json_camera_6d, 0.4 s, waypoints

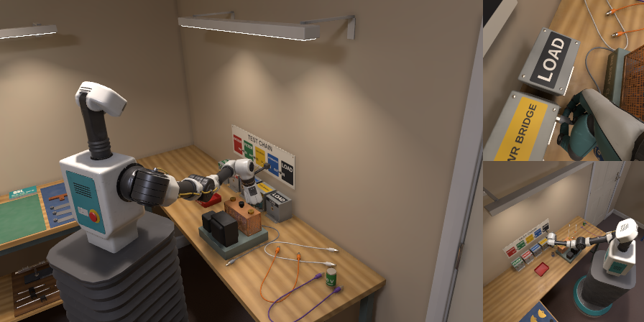R 74 202 1850, 4 48 87, 34 81 -47, 1, tips 15 36 105, 19 58 107, 6 45 63, -10 43 55, -22 42 51. Base. Camera 997, -6 -91 -41
{"arm": {"position": [0.074, 0.202, 1.850], "rotation": [0.938, -0.321, 0.130, 0.344, 0.814, -0.469], "gripper": 0.001, "thumb": [0.015, 0.036, 0.105], "index": [0.019, 0.058, 0.107], "middle": [0.006, 0.045, 0.063], "ring": [-0.010, 0.043, 0.055], "little": [-0.022, 0.042, 0.051]}, "base": [0.000, 0.000, 0.000]}

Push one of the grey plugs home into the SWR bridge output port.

{"arm": {"position": [0.072, 0.201, 1.849], "rotation": [0.904, -0.394, 0.165, 0.426, 0.797, -0.428], "gripper": 0.000, "thumb": [0.018, 0.047, 0.098], "index": [0.021, 0.045, 0.100], "middle": [0.006, 0.045, 0.063], "ring": [-0.010, 0.043, 0.056], "little": [-0.021, 0.041, 0.051]}, "base": [0.000, 0.000, 0.000]}
